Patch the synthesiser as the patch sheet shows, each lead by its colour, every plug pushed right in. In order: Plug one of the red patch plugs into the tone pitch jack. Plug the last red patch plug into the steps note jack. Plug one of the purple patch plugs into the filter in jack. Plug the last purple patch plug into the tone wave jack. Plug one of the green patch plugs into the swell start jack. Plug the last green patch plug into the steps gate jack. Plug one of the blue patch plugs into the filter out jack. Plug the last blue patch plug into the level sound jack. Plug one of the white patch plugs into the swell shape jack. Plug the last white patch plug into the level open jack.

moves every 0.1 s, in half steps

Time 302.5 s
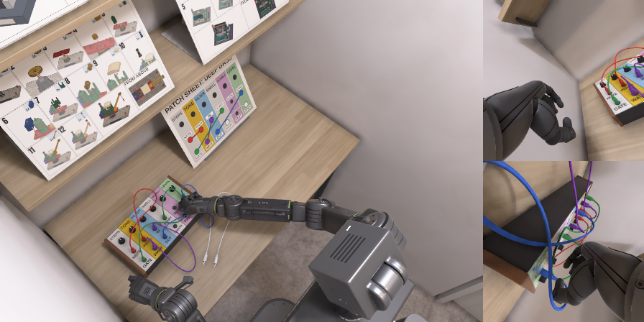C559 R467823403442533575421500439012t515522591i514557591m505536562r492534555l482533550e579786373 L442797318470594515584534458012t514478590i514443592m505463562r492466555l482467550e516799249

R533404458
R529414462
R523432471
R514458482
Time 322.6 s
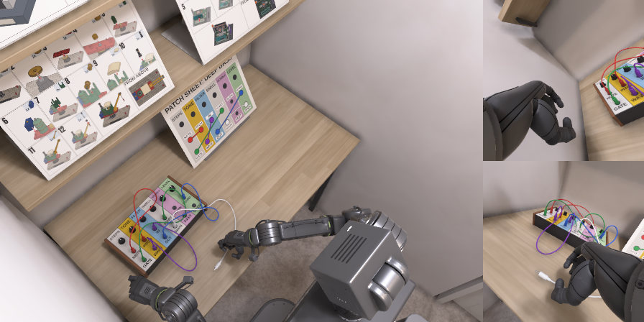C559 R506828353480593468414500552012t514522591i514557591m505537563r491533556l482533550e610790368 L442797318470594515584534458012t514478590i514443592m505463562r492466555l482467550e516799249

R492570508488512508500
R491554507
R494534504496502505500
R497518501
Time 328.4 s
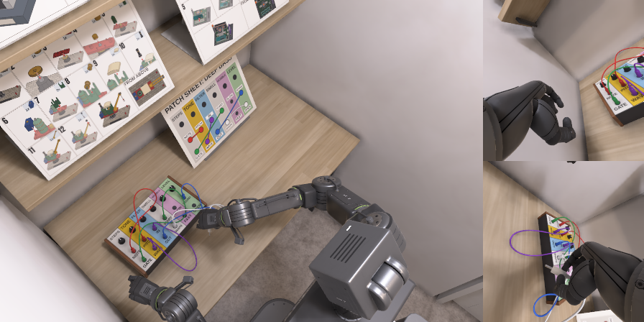C559 R489809373496595531401500488002t516528590i515547591m505538552r492536547l482535543e583775388 L442797318470594515584534458012t514478590i514443592m505463562r492466555l482467550e516799249

R481488555559444514500t502514493i503488492
R482488553559444519500t502516491i503486490m500499500
R481488555557444524500t503518489i501484488
R481488555555444530500t503519488i503483487
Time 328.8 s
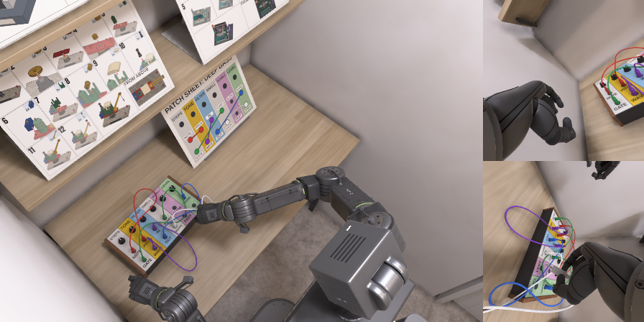C559 R484807383473578556410500457001t516529590i516547591m505538552r492536547l482535543e587770393 L442797318470594515584534458012t514478590i514443592m505463562r492466555l482467550e516799249

R483490556551444533500
R483492556548446536500i504483488
R481496555543448538500
R479510550535456535500
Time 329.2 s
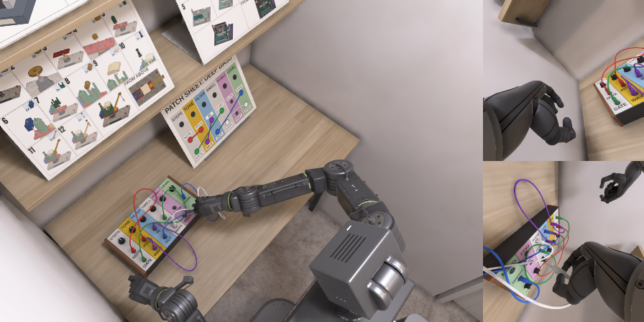C559 R479805392442553562427500431000t517529590i516547591m505538552r492536547l482535543e593766396 L442797318470594515584534458012t514478590i514443592m505463562r492466555l482467550e516799249

R477526544525466528500
R474544535516478518500
R473556528509488510500t501517490i504484489
R476558520t501518489i504483488
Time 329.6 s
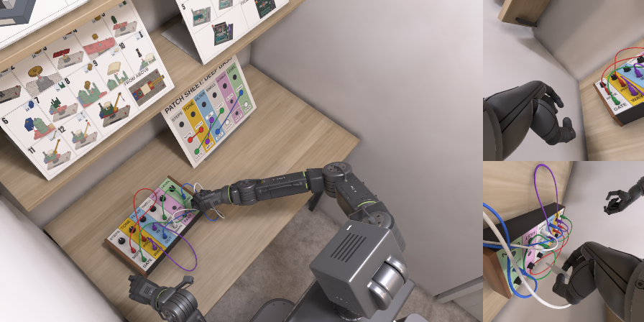C559 R475810399426537556439500421000t517529590i516547591m505538552r492536547l482535543e591768394 L442797318470594515584534458012t514478590i514443592m505463562r492466555l482467550e516799249

R483550514
R490534509
R494518504t501517490i504484489
Rt500514492i503486491
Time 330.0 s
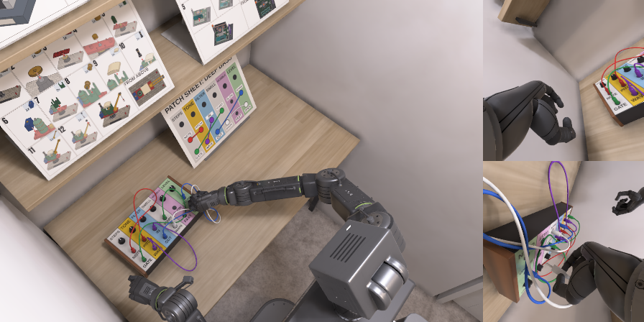C559 R472817401426537556440500420000t517529590i516547591m505538552r492536547l482535543e587772391 L442797318470594515584534458012t514478590i514443592m505463562r492466555l482467550e516799249

Rt500509496i502490495m500501500
Rt500508496i502492495
hold
hold
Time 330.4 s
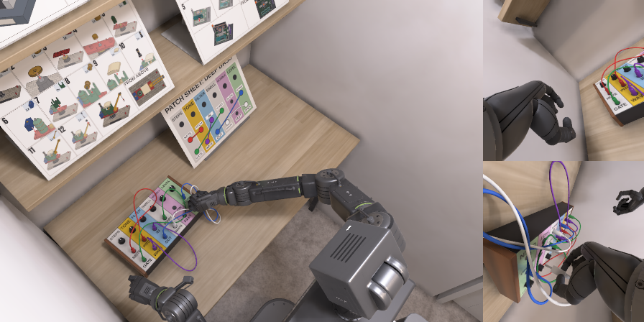C559 R472818401426537556440500420002t516529590i516547592m505538552r492536547l482535543e586772391 L442797318470594515584534458012t514478590i514443592m505463562r492466555l482467550e516799249

hold
hold
R501500498
R503506499502500501500
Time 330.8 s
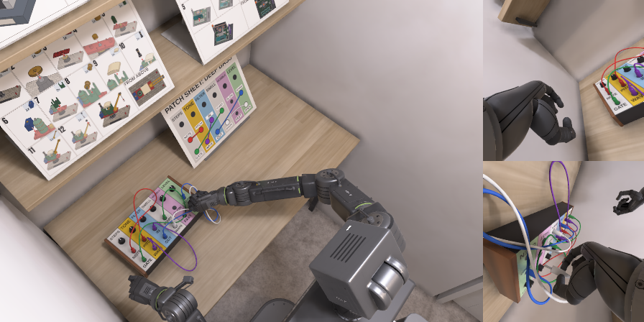C559 R472818401426537556440500420002t516528590i518547591m505538552r492536547l482535543e586772391 L442797318470594515584534458012t514478590i514443592m505463562r492466555l482467550e516799249

R503516499506500502500
R503526499507500503500
R503532499507500503500
R503530499506500502500
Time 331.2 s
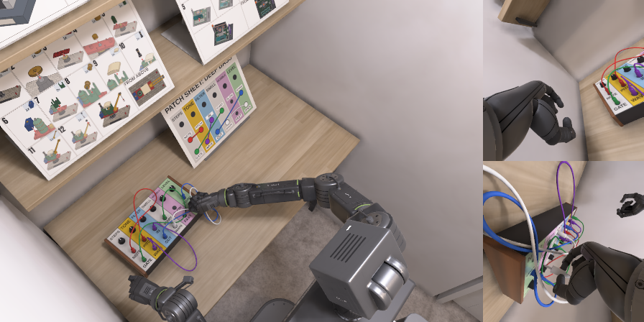C559 R472821401425534557440502420002t516528590i518547591m505538552r492536547l482535543e586775388 L442797318470594515584534458012t514478590i514443592m505463562r492466555l482467550e516799249

R501522498
hold
hold
R503500499t500509496i500490495
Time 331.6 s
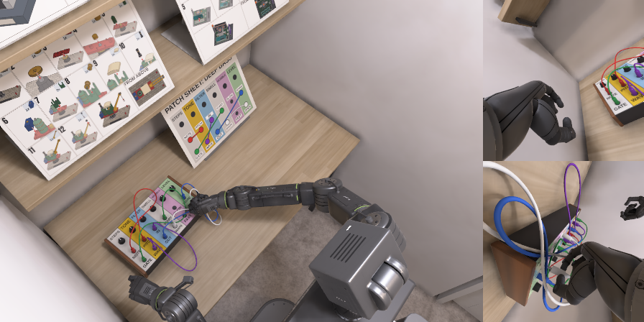C559 R472824401425533558440502420002t516528590i518547591m505538552r492536547l482535543e585777386 L442797318470594515584534458012t514478590i514443592m505463562r492466555l482467550e516799249

hold
hold
hold
R502502496497500503500
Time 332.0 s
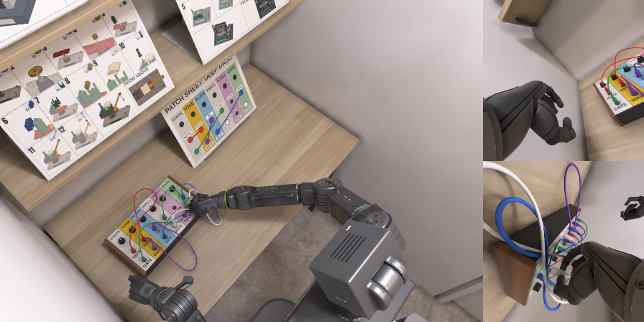C559 R472824401425533558440502420002t515528590i518547592m505538552r492536547l482535543e585777386 L442797318470594515584534458012t514478590i514443592m505463562r492466555l482467550e516799249

R500504496492500503500
R500508496492500503500
R501508498
R501508498
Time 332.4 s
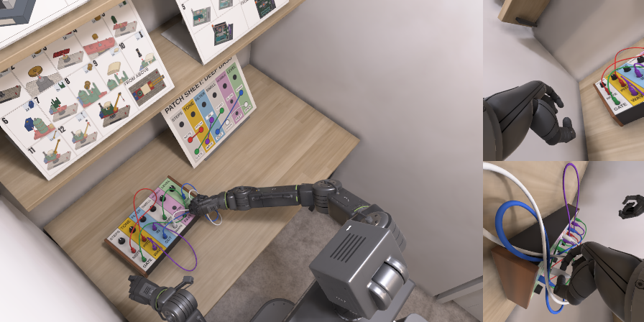C559 R472825401425534556440498420002t514528590i518547592m505538552r492536547l482535543e585778385 L442797318470594515584534458012t514478590i514443592m505463562r492466555l482467550e516799249

R501508498
hold
Rt502511495i499489494
Rt503513493i500487492m500499500
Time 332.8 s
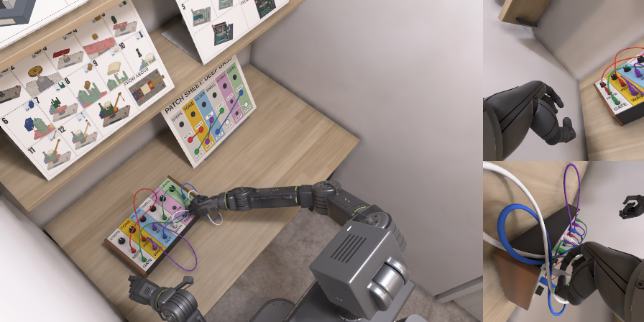C559 R472826401425534556440498420001t513528590i518546592m505538552r492536547l482535543e584778385 L442797318470594515584534458012t514478590i514443592m505463562r492466555l482467550e516799249

Rt503515492i500486491
Rt504517490i501484489
Rt505519488i503482487
Rt505521487i504481485
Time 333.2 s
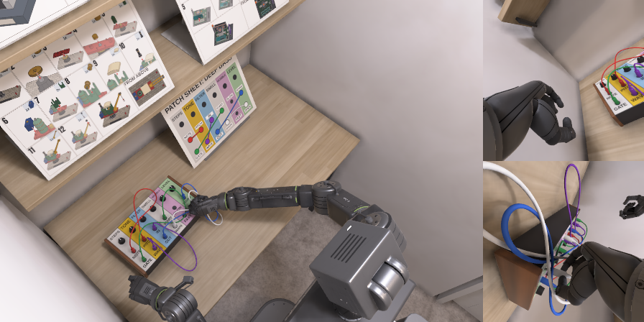C559 R472826401425534556440498420001t512529590i516546592m505538552r492536547l482535543e585778385 L442797318470594515584534458012t514478590i514443592m505463562r492466555l482467550e516799249

hold
R503498499
R503492499
R501488498
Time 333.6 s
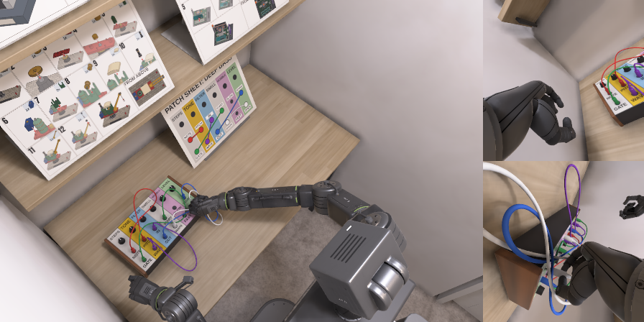C559 R472826401425534556440498420001t512529590i516546592m505538552r492536547l482535543e585778385 L442797318470594515584534458012t514478590i514443592m505463562r492466555l482467550e516799249

R499486497t505517490i504484489
R500488496t504512494i503488493m500501499l500501499
Rt503510495i502490494m500501500
R502496496
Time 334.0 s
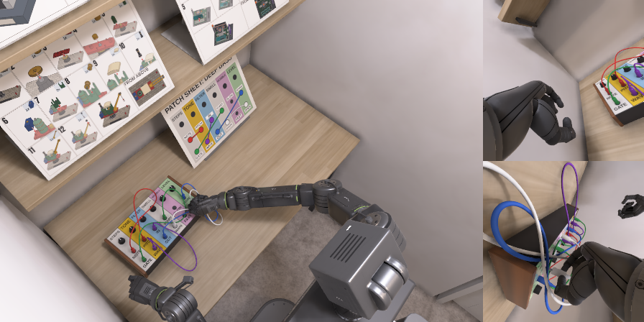C559 R472825401425534556440498420001t514528591i515546592m505538552r492536547l482536542e585778385 L442797318470594515584534458012t514478590i514443592m505463562r492466555l482467550e516799249

R502498496t502511495m500500501l500500501
hold
hold
hold
R502500496
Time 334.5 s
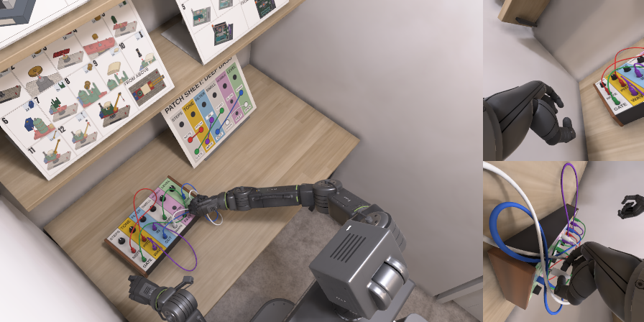C559 R472825400425534556440498420002t514528591i516546592m505538553r492536547l481536543e585778385 L442797318470594515584534458012t514478590i514443592m505463562r492466555l482467550e516799249

R502504496
R500506496
R501508498
R501508498
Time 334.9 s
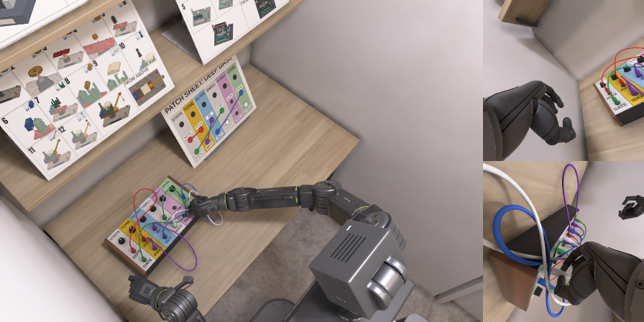C559 R472826400425534556440498420002t513528591i516546592m505538553r492536547l481536543e585779385 L442797318470594515584534458012t514478590i514443592m505463562r492466555l482467550e516799249

R501508498
R501506498
hold
hold
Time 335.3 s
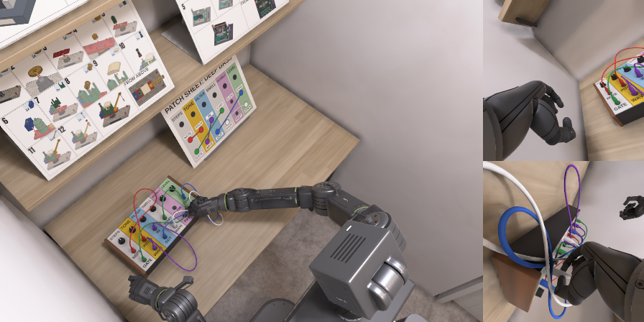C559 R471827400425534556440498420001t513528591i516547592m505538553r492536547l481536543e584779384 L442797318470594515584534458012t514478590i514443592m505463562r492466555l482467550e516799249

Rt503512494i502489493
Rt503514493i502487492
Rt504516491i503485490
Rt503514493i503487492
Rt503516491i503485490
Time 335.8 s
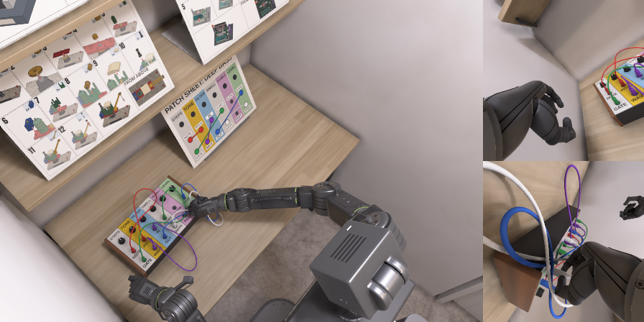C559 R471827400425534556440498420001t513528591i515546592m505538553r492536547l481536543e584779384 L442797318470594515584534458012t514478590i514443592m505463562r492466555l482467550e516799249

Rt504519489i504483488
R504500502t504521487i504481486
Ri505480485
R505500504
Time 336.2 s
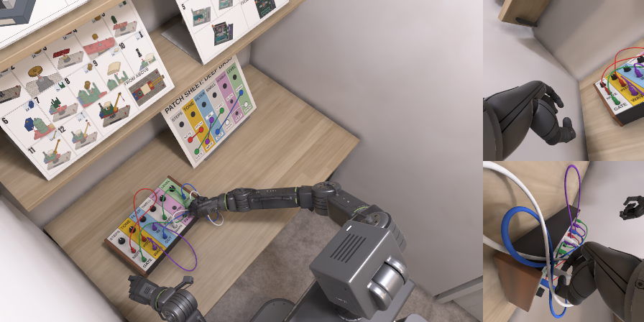C559 R472827400425534556440498420001t513529591i516546592m505538553r492536547l481536543e585779384 L442797318470594515584534458012t514478590i514443592m505463562r492466555l482467550e516799249

hold
Ri505480485
hold
hold
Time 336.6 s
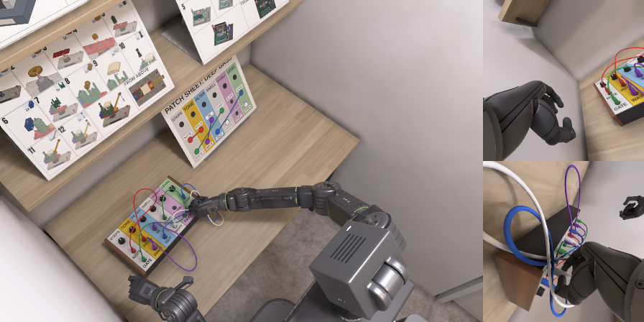C559 R472827401425534556440498420001t513529591i515546592m505538553r492536547l481536543e585779384 L442797318470594515584534458012t514478590i514443592m505463562r492466555l482467550e516799249

hold
R504502502
R504504502
hold
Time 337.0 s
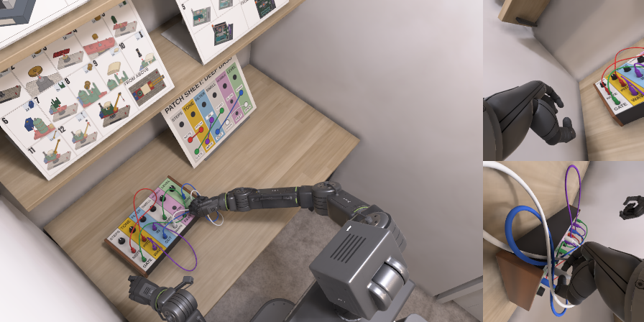C559 R472827401424534556440498420001t513529590i515546592m505538553r492536547l481536543e585779384 L442797318470594515584534458012t514478590i514443592m505463562r492466555l482467550e516799249

R503506503
R504508506
R505512509
R505514509
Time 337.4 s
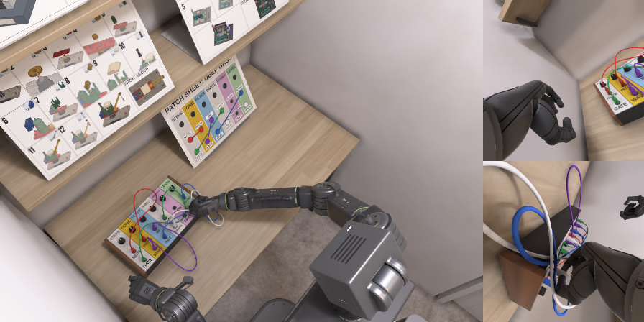C559 R472828401425534556440498420001t513529590i515547592m505538553r492536547l481536543e584779384 L442797318470594515584534458012t514478590i514443592m505463562r492466555l482467550e516799249

R506514507
R506518507
R505520504
R504524506
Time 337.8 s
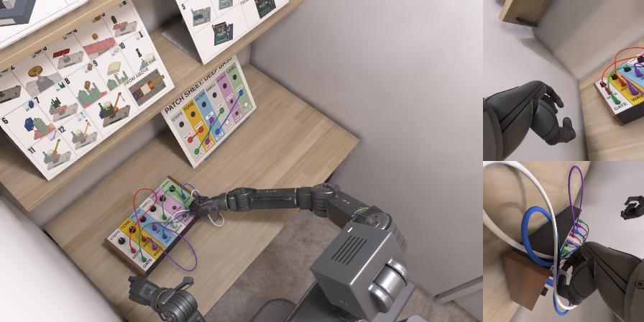C559 R472829401424533556440497420000t513530590i515547592m505538553r492536547l481536543e583779383 L442797318470594516584534458012t514478590i514443592m505463562r492466555l482467550e516799249

R504526506
R504524506
R506520507
hold
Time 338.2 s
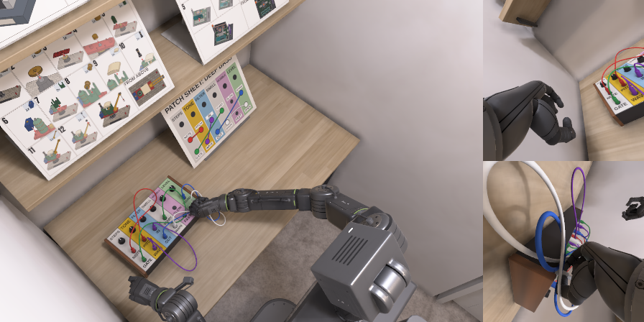C559 R472831401424533556440497420000t511530589i515547592m505538553r492536547l481536543e582780382 L442797318470594516584534458012t514478590i514443592m505463562r492466555l482467550e516799249

hold
R504516506
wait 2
R504512506t507517490i504481486m500499501r500500501l501499500
R502510505t506508496i502492493m500499504l500500501
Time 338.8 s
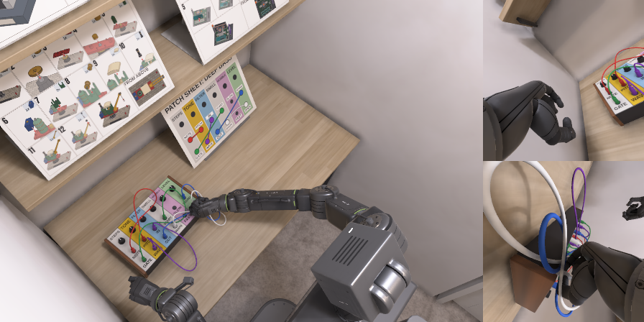C559 R472831401424534556440497420000t510530589i515547592m505538553r492536547l482535543e582780382 L442797318470594516584534458012t514478590i514443592m505463562r492466555l482467550e516799249

R503506503t505497500i500504498m500498507r500498505l501497504
R502502501t504492502i499509499m500500505r500498508l500498504
R501496498t503490503i499509500m500500503
R501488494t502491502i499508501m500500502
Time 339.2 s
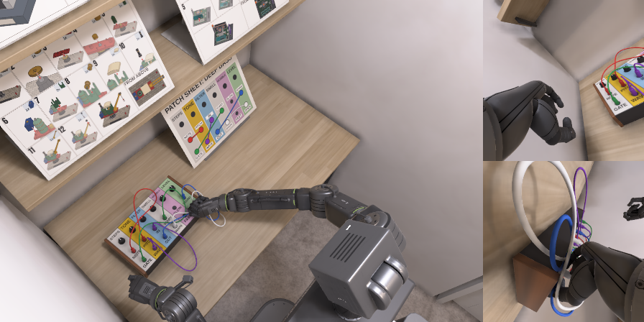C559 R472831402425534556440498420011t514523591i514556591m505537559r492534554l482533547e583780382 L442797318470594515584534458012t514478590i514443592m505463562r492466555l482467550e516799249

Rt501494501i499505501m500500504l500500501
R505492493t501496500l501500501
R508494492t500499499i500501500l501500503
R512494492t500506498i501495498m500500499l501500502
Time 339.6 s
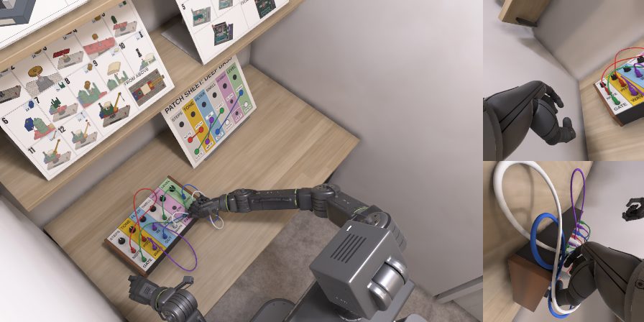C559 R473830401425534556440498420016t515519591i514559592m505537563r492534555l482533549e584780383 L442797318470594515584534458012t514478590i514443592m505463562r492466555l482467550e516799249

R519490486t500511496i501491496m500500497r500500498l500500499
R526482481t501515495i502487495
R533462475t501510497i502491497m500500497r500500497
R537442470t499494502i499505503m500500502r500500502l500500501
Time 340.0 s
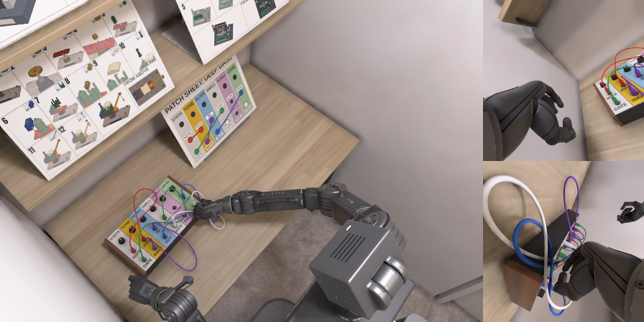C559 R477826398425534557439498420000t515533587i516547587m505537559r492534553l482533547e590780384 L442797318470594515584534458012t514478590i514443592m505463562r492466555l482467550e516799249

R539418469t499490504r500500502l500499502
R542404468
R536412472l500500502
R527430477
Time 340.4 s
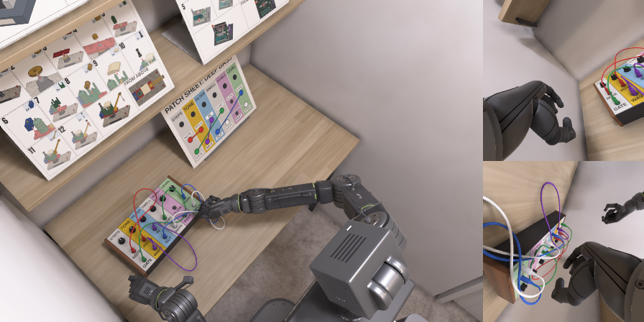C559 R483814394425534557439498421011t514523590i514556591m505537562r492534555l482532549e600776389 L442797318470594515584534458012t514478590i514443592m505463562r492466555l482467550e516799249

R515456485
R508478492
hold
hold
hold
